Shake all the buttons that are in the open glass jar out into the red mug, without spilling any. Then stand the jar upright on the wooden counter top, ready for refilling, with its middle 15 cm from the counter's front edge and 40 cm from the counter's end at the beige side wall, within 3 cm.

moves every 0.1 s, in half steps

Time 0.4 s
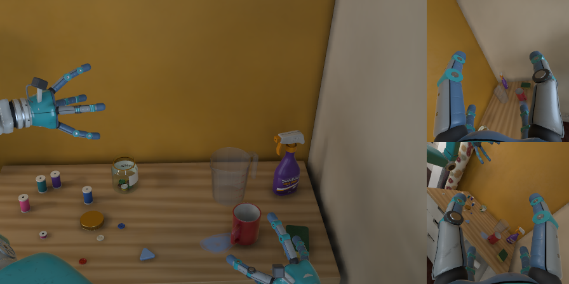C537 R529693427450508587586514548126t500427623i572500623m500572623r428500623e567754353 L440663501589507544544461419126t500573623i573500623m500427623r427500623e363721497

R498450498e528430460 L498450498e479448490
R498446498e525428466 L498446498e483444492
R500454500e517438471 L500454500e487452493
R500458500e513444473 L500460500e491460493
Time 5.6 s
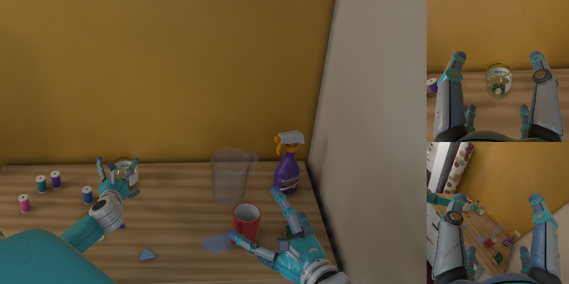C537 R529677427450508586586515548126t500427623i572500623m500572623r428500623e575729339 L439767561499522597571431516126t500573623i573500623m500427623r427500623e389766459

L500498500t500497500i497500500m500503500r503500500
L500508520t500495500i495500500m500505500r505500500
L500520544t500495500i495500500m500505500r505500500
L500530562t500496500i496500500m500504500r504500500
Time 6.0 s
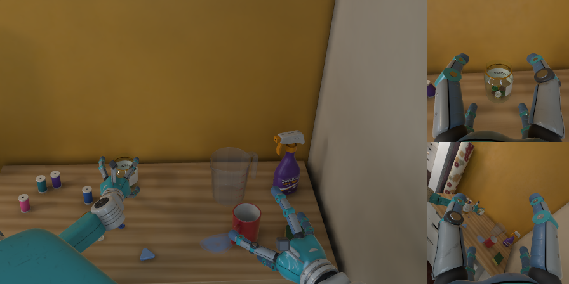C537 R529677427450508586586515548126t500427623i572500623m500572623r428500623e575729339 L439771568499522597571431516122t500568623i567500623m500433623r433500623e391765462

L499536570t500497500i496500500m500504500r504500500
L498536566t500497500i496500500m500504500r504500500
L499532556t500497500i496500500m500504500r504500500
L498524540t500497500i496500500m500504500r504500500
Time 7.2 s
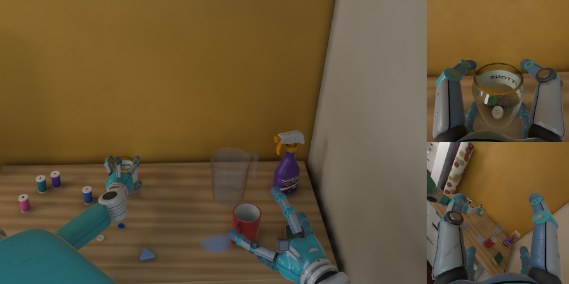C537 R529677427450508586586515548126t500427623i572500623m500572623r428500623e575729339 L440781584500522597571431516105t500556623i554500623m500438623r436500623e400758473

Lt500498500i496500500
Li496500500
Li495500500
Lt500504500i495500500
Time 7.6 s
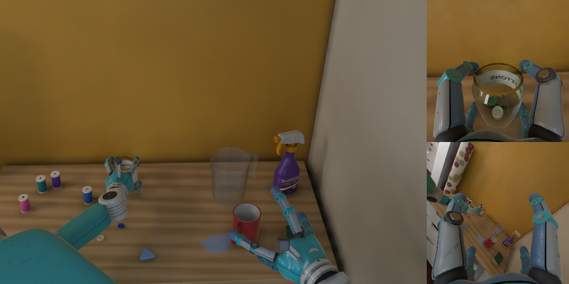C537 R529677427450508586586515548126t500427623i572500623m500572623r428500623e575729339 L440781584500522597571431516104t500555623i549500623m500438623r436500623e400758473

Li495500500
Li495500500
Lt500499500i498500500m500502501r503500501
Lt500492500i490500499m500511501r512500502
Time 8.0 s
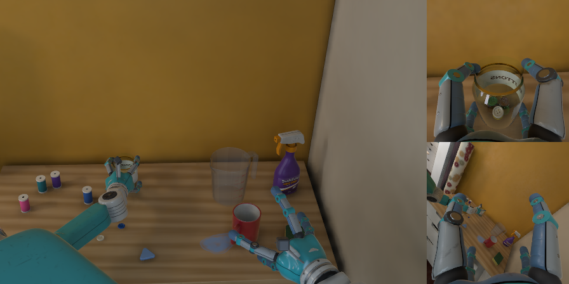C537 R529677427450508586586515548126t500427623i572500623m500572623r428500623e575729339 L440781584500522597571431516106t500558623i547500623m500438624r436500623e400758473

Lt500484500i480500497m500522501r523500502
Lt500479499i471500493m500531499r533500500
Lm500530499
Lt500487499i472500493m500530499r533500500
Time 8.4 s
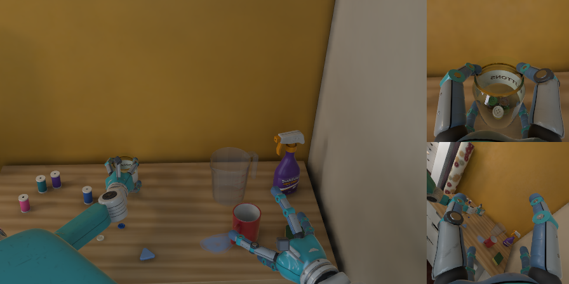C537 R529677427450508586586515548126t500427623i572500623m500572623r428500623e575729339 L440781584500523597571431516093t500549624i544500623m500442624r439500624e400758473

L500484496
L505466490t500487499
L514446479502500502500
L527436468501502506500
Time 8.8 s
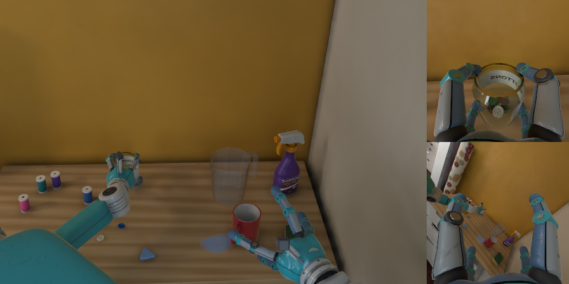C537 R529677427450508586586515548126t500427623i572500623m500572623r428500623e575729339 L441775582499522597571432516093t500549623i544500623m500443624r439500624e399759472

L548436456502506516500
L567440446504508524500
L578450443505510531500
L582460443507512535500i472499493r532499499e522500500
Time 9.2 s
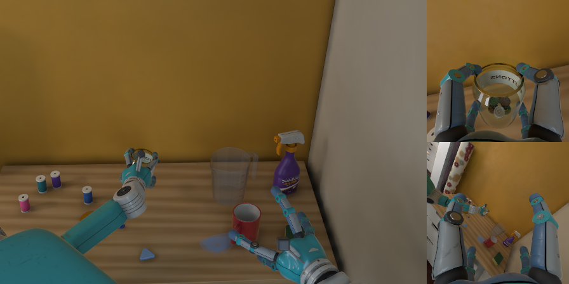C537 R529677427450508586586515548126t500427623i572500623m500572623r428500623e575729339 L457762570502520598584447509093t500549623i544500623m500443624r439500624e402760470

L579472445507512537500i472499493r532499499
L577480449505514537500i472499493r532499499
L575484451505514537500i472499493r532498499
L573488455505512537500i473498493r532498499
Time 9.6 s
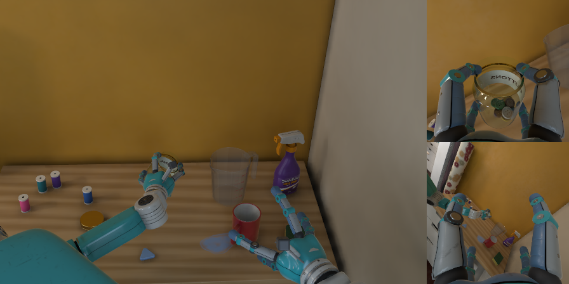C537 R529677427450508586586515548126t500427623i572500623m500572623r428500623e575729339 L474758559507517598596473498093t500549623i544500623m500443624r439500624e408759470

L570492456505512535500i473498493r532498499
L570494458505514535500i472498493r532498499
L568496460505514537500i473498493r532498499e531486507
L566496462507512537500i473498493r532498499
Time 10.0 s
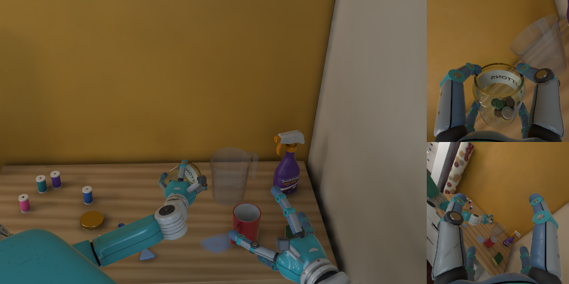C537 R529677427450508586586515548126t500427623i572500623m500572623r428500623e575729339 L488757551512517598599497488093t500549623i544500623m500443624r439500624e415757470

L561500466507512537500i473498493r532498499
L561502466505514537500i473498493r532498499
L557500471503512532500i473498493r532497499
L550500477503510530500i473498493r532497499
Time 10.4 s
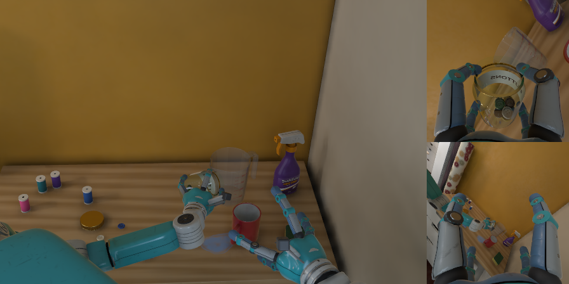C537 R529677427450508586586515548126t500427623i572500623m500572623r428500623e575729339 L503758543517517597594527479093t500549623i544500623m500443624r439500624e423754471

L540502480504510526500i473497493r532497499
L530502485502508518500i473497493r532497499
L515500491501504510500i473497493r532497499
L504496496i473497493r532497499
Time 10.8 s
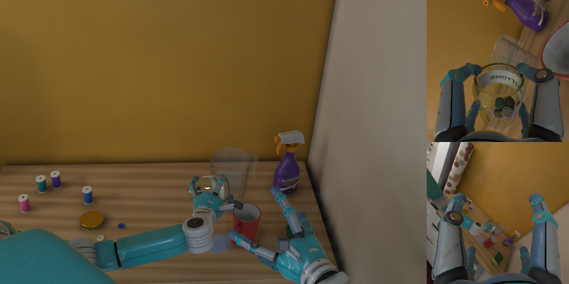C537 R529677427450508586586515548126t500427623i572500623m500572623r428500623e575729339 L509759541520517596589538475093t500549623i544500623m500443624r439500624e428752470

Li473497493r532497499
Li473497493r532497499
L498496498500500502500i473497493r532497499
L502494498503502508500i473497493r532496499
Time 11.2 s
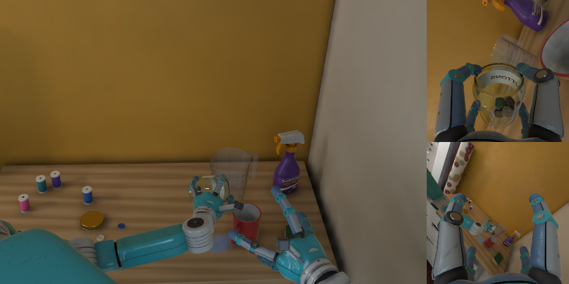C537 R529677427450508586586515548126t500427623i572500623m500572623r428500623e575729339 L509759541520518596588539475093t500549623i544500623m500443624r439500624e428752470

L508492497506502517500i473497493r532496499
L514490497508504525500i473497493r532496499e513486511
L518490496509504529500i473496493r532496499e515482513
L518488498511504531500i473496493r532496499
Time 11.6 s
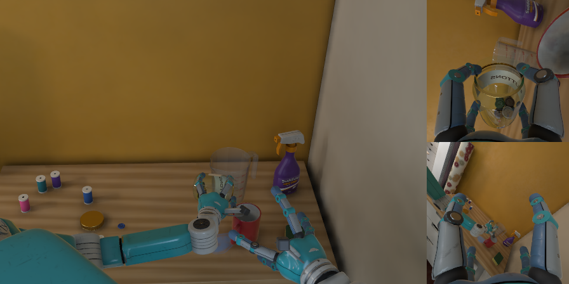C537 R529677427450508586586515548126t500427623i572500623m500572623r428500623e575729339 L512758540519515597578557476093t500549623i544500623m500443624r439500624e430750472

L520488496509504533500i473496493r532496499
L521490494509504533500i473496493r532496499
L519488494509506533500i473496493r532496499
L515490493509504533500i473496493r532495499
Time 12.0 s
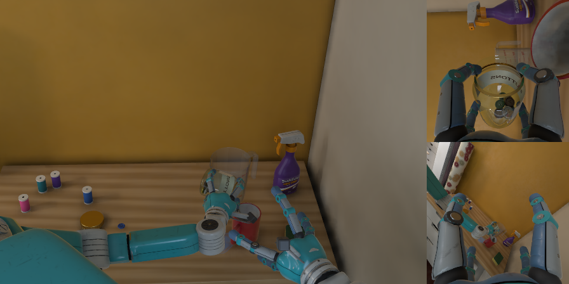C537 R529677427450508586586515548126t500427623i572500623m500572623r428500623e575729339 L517756540520513597563574477093t500549623i544500623m500443624r439500624e435746473

L513488495509504531500i473496493m500528498r532495499
L513490495509504529500i473496493r532495499
L511490495509502529500i473496493r532495499
L511490495509502529500i473496493r532495499
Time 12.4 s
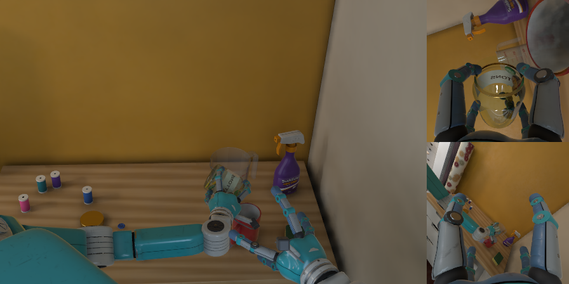C537 R529677427450508586586515548126t500427623i572500623m500572623r428500623e575729339 L520755539520511597541590482093t500549623i544500623m500443624r439500624e438744474

L511490495508504527500i473496493r532495499
L511490495508504527500i473496493r532495499
L511492495507502529500i473495493r532495499
L511494493507502529500i473495493r532495499
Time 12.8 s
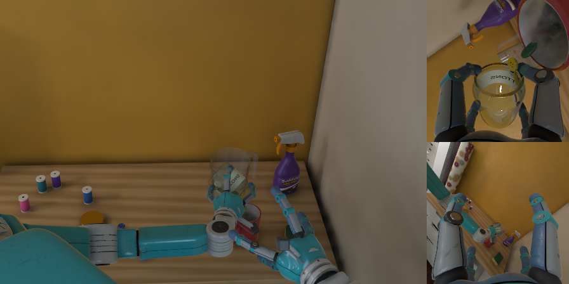C537 R529677427450508586586515548126t500427623i572500623m500572623r428500623e575729339 L522754538520509598520597487093t500549623i544500623m500443624r439500624e440742474

L511492493507502529500i473495493m500529498r532495499e512486503
L511494493507502529500i473495493r532495499e514484503
L511494495507502529500i473495493r532495499
L513496495507502529500t500488499i472495493r532495499
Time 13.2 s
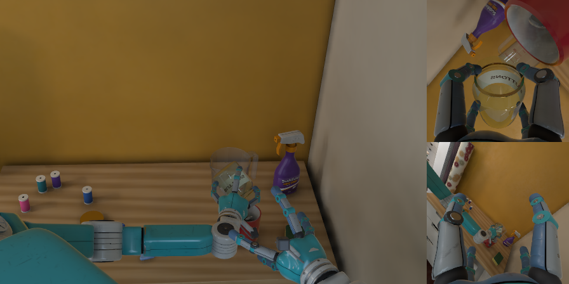C537 R529677427450508586586515548126t500427623i572500623m500572623r428500623e575729339 L525753537520508598498600492093t500549623i544500623m500443624r439500624e443739474

L511496495507502529500i472495493r532495499
L509496495507502529500i473495493r532495499
L509498495505502529500i473495493r532495499
L509500495506502527500i473495493r532495499
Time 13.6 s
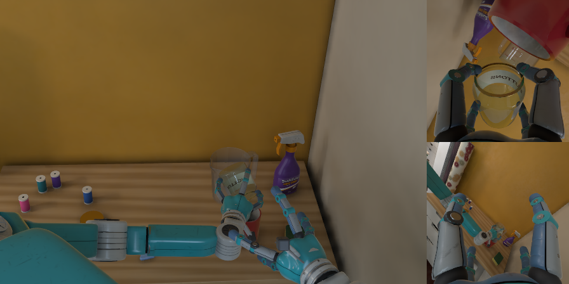C537 R529677427450508586586515548126t500427623i572500623m500572623r428500623e575729339 L528754536520507598476597498093t500549623i544500623m500443624r439500624e446737473

L509496493506502523500i473495493r532495499
L505480494503500514500i473495493r532494499
L500464498i473495493r532494499
L498484500500500500500i473495493r532494499
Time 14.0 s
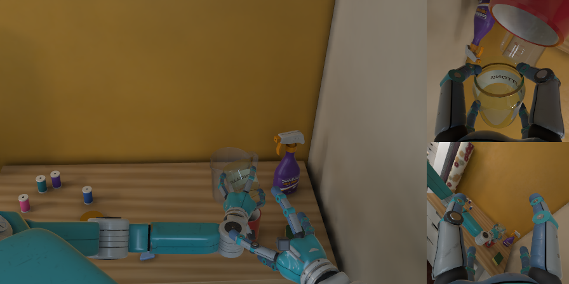C537 R529677427450508586586515548126t500427623i572500623m500572623r428500623e575729339 L529750536520507598468595499093t500549623i544500623m500443624r439500624e447735473

L498516500i472495493r532494499
L498508498i472495493r532494499
L498476498i473495493r532494499
L498484498i473495493r531494499
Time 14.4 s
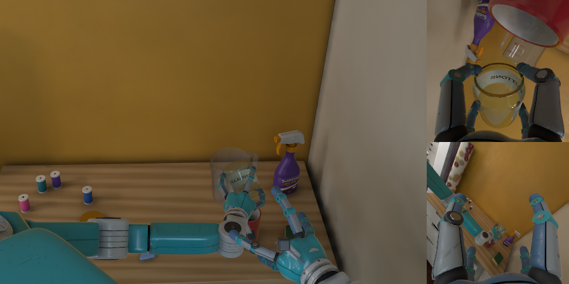C537 R529677427450508586586515548126t500427623i572500623m500572623r428500623e575729339 L529750536520507598468595500093t500549623i544500623m500443624r439500624e447735473

L498518498i473495493r531494499
L498524498i472495493m500530498r532494499
Li472495493r532494499
Li473495493r531494499
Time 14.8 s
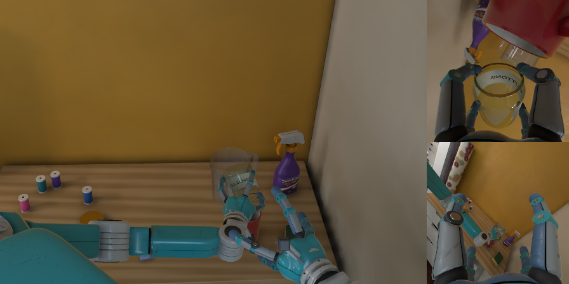C537 R529677427450508586586515548126t500427623i572500623m500572623r428500623e575729339 L529754536520507598468595500093t500549623i544500623m500443624r439500624e447736472

L498496498i473495493r531494499
Li473494493r531494499
L500494498497500490500i472494493r532494499e497496506
L498490496494502475500i472494493r532494499
L495482491492502461500i473494493r531494499
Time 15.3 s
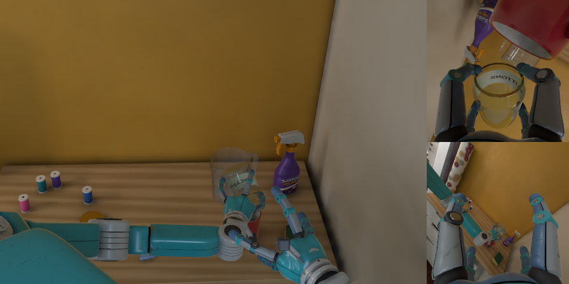C537 R529677427450508586586515548126t500427623i572500623m500572623r428500623e575729339 L529753535521508597476597497093t500549623i544500623m500443624r439500624e446736473

L493478489486502453500i473494493r531494499
L491474487485502446500t500489500i473494493r531494500
L487472485483502444500i473494493r531494499
L481472486483500444500i473494493r531494499e469522505
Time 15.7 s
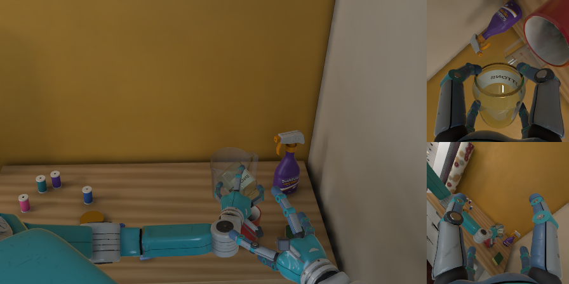C537 R529677427450508586586515548126t500427623i572500623m500572623r428500623e575729339 L527749533525510596515598485093t500549623i544500623m500443624r439500624e441741474

L477474486481500444500i473494494r531494500e470522503
L475478488481500444500i473494494r531494500e468526499
L471480487481500444500i473494493r531494499e466530495
L465486489481500444500i473494493r531493499
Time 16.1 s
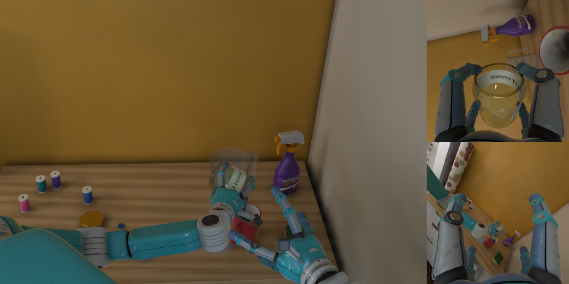C537 R529677427450508586586515548126t500427623i572500623m500572623r428500623e575729339 L522745531530513595554579472093t500549623i544500623m500443624r439500624e434746474

L463490490479498444500i473494494r531493500
L459494492479498446500i473494494r532493500
L459498492479498446500i473494494r532493500
L454506494477498446500i473494494r532493500
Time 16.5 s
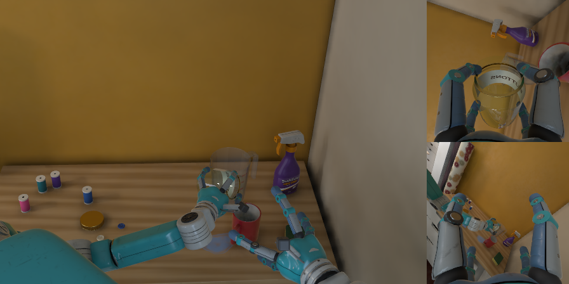C537 R529677427450508586586515548126t500427623i572500623m500572623r428500623e575729339 L513744529534516593582544463093t500549623i544500623m500443624r439500624e425754470

L454512494475498445500i473494494r532493500
L456518496475496445500i473494494r532493500e458532472
L458522496475496447500i473494494r532493500
L458528498475496447500i473494494r532493500
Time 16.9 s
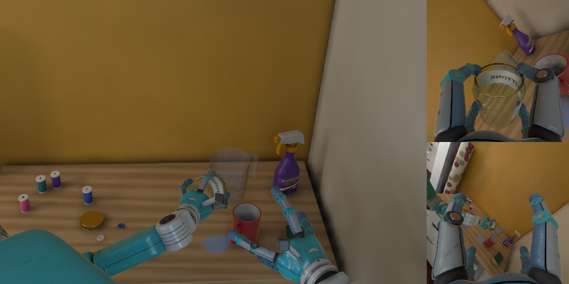C537 R529677427450508586586515548126t500427623i572500623m500572623r428500623e575729339 L503749529539519590592500461093t500549623i544500623m500443624r439500624e416762463

L462532498475496447500i473494494r532493500
L466538499473494447500i473494494m500531498r532493500
L470542499471494449500i473494494r532493500
L474546500471494449500i473494494r532493500
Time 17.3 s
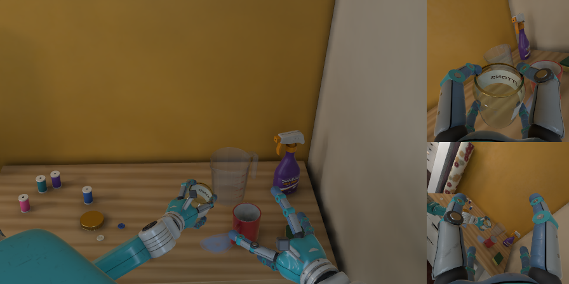C537 R529677427450508586586515548126t500427623i572500623m500572623r428500623e575729339 L496757529543521588585456470093t500549623i544500623m500443624r439500624e411767453

L478548500472494451500i473494494r532493500
L482558500481496466500i473494494r532493500
L488566501492498483500i473494494r532493500
L492560499497500494500i473494494r532493500
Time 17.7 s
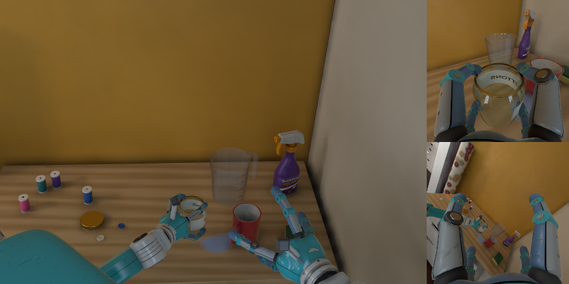C537 R529677427450508586586515548126t500427623i572500623m500572623r428500623e575729339 L492771529545522586571432481093t500549623i544500623m500443624r439500624e408770445

L496546498i473493494r532493500
L498526498i473493494r532493500
L500508498i473493494r532493500
Li473493494r532493500
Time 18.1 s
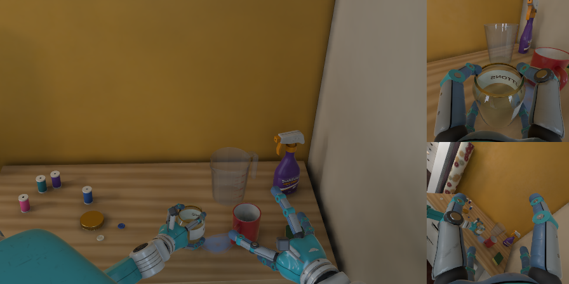C537 R529677427450508586586515548126t500427623i572500623m500572623r428500623e575729339 L492778529546523586570431481093t500549623i544500623m500443624r439500624e408771442

Li473493493r532493499
Li473493493r532493499
L498498500i473493494r532493500
L498504500t500490500i473493494r532493500
L498508500i473493493r532492499
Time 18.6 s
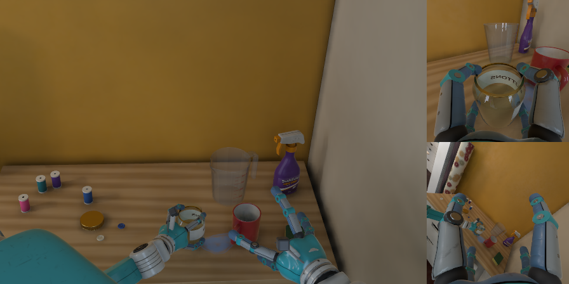C537 R529677427450508586586515548126t500427623i572500623m500572623r428500623e575729339 L492779529546523586570431481093t500549623i544500623m500443624r439500624e408771442

L500508498i473493493r532492499
L500508498i473493494r532492500
L498496500i473493493m500529498r531492499
Li473493494m500527499r531492500
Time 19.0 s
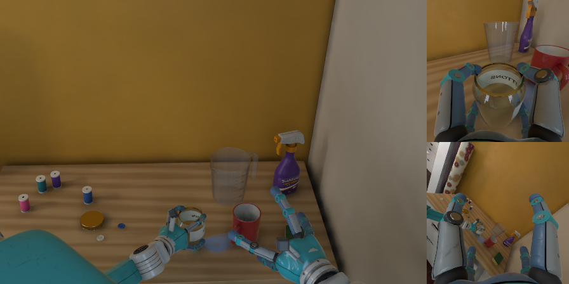C537 R529677427450508586586514548126t500427623i572500623m500572623r428500623e575729339 L492779529546523586570431481093t500549624i544500623m500443624r439500624e408771442

Li473493493m500531497r532492499
Li473493493r531492499
Li473493494m500531498r531492500
Li473493493m500529498r531492499
Lt500493500i482497497m500519500r520497501
Lt500498500i496499500m500505501r505499501
